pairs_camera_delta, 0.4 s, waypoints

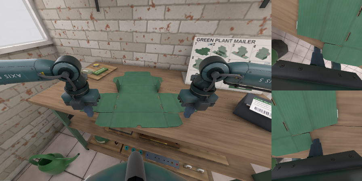R 220 103 388, 0 79 61, 100 0 0, 0. L -196 99 391, -1 78 63, 100 2 -1, 0. Base. Head 0 38. Camera 351, 0 -79 -62

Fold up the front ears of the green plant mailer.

R: position x=+0 y=+1 z=+0 rotation rx=-0.2 ry=+0.0 rz=+0.0 | L: position x=-1 y=+2 z=+0 rotation rx=-0.2 ry=+0.0 rz=+0.0 | base forward=+0 left=+0 turn_left=+0.0
